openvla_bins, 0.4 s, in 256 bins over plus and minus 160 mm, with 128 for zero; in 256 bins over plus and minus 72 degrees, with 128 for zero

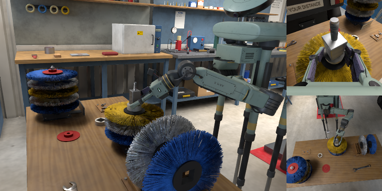R -33 29 933, -82 52 25, 10 -30 95, 58. Base. Camera 502, 4 -95 -31

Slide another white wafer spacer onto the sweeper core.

128 131 129 128 128 128 104 128 128 128
